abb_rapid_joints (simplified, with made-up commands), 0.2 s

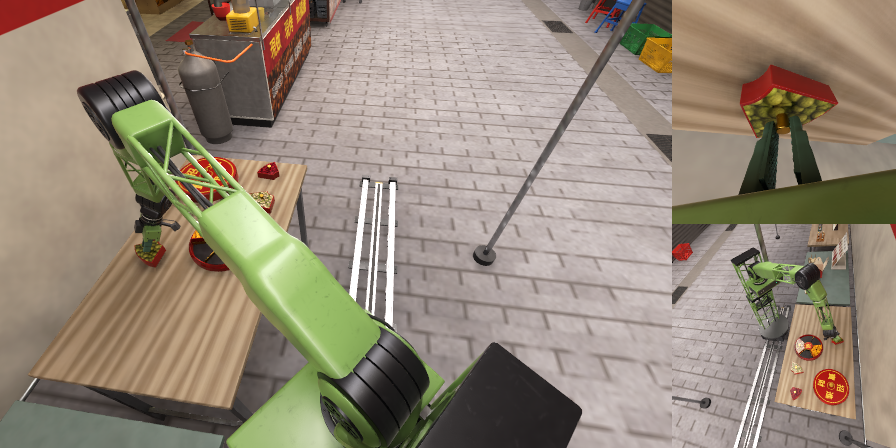R joints -3 68 87 -117 -32 49, 984 165 852, 12 48 -87, -97 23 0, 17. Torso joints 863. Base. Camera -4 140 1782, 48 -46 -75, -69 -72 0
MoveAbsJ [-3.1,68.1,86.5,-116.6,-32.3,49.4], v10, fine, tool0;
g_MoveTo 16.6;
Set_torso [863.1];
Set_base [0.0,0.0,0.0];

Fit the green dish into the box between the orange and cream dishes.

MoveAbsJ [-2.4,65.4,90.4,-110.5,-29.4,49.9], v200, fine, tool0;
g_MoveTo 0.0;
Set_base [-0.1,0.2,0.0];
